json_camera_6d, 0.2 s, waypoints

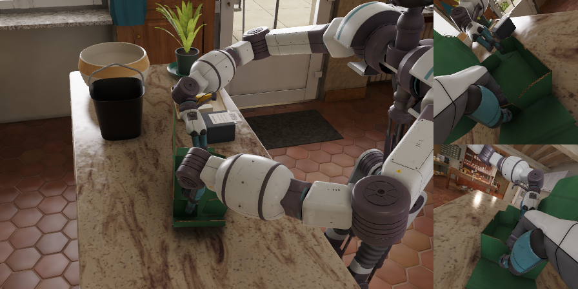R -46 43 1550, 18 96 23, 5 23 -97, 0, tips 22 46 153, 25 67 155, 9 54 84. L -82 184 1346, -18 84 52, 11 54 -83, 0, tips 21 -49 153, 26 -66 154, 9 -55 79. Base. Camera 938, 3 -84 -55
{"right": {"position": [-0.046, 0.043, 1.550], "rotation": [0.982, -0.187, 0.006, 0.050, 0.230, -0.972], "gripper": 0.000, "thumb": [0.022, 0.046, 0.153], "index": [0.025, 0.067, 0.155], "middle": [0.009, 0.054, 0.084]}, "left": {"position": [-0.082, 0.184, 1.346], "rotation": [0.978, 0.092, 0.186, 0.107, 0.542, -0.833], "gripper": 0.000, "thumb": [0.021, -0.049, 0.153], "index": [0.026, -0.066, 0.154], "middle": [0.009, -0.055, 0.079]}, "base": [0.000, 0.000, 0.000]}

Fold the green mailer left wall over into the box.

{"right": {"position": [-0.053, 0.052, 1.554], "rotation": [0.966, -0.257, -0.010, 0.052, 0.232, -0.971], "gripper": 0.000, "thumb": [0.022, 0.054, 0.151], "index": [0.026, 0.059, 0.153], "middle": [0.009, 0.054, 0.080]}, "left": {"position": [-0.083, 0.193, 1.349], "rotation": [0.980, 0.089, 0.181, 0.105, 0.539, -0.835], "gripper": 0.000, "thumb": [0.023, -0.071, 0.145], "index": [0.029, -0.047, 0.146], "middle": [0.009, -0.055, 0.079]}, "base": [0.000, 0.000, 0.000]}
